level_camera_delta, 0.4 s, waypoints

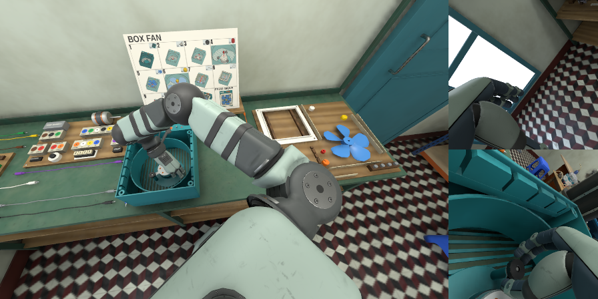R -190 577 265, -1 100 0, 75 1 -66, 31, tips 13 18 105, 20 61 105, 6 62 106, -8 34 55. L -492 469 -403, 0 100 0, 100 0 6, 81, tips 13 10 103, 18 -89 104, 3 -89 105, -11 -90 102. Base. Head -43 57. Camera 638, 0 84 54, 100 0 0

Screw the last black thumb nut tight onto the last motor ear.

R500499499502406500499t499500500i500499500m500500500r500500500 L500502498500500500500 B500500500 E502500
